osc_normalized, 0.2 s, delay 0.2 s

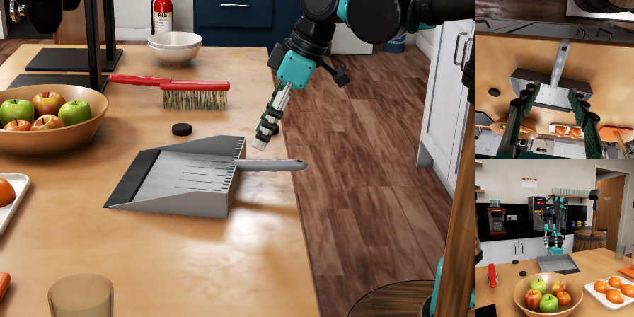R 429 313 111, 6 38 -92, -99 15 0, 60. Camera -684 384 572, 91 -2 -42, -2 -100 2

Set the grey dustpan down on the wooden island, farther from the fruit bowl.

[0.013, 0.057, -0.171, 0.000, 0.000, 0.000, -0.03]
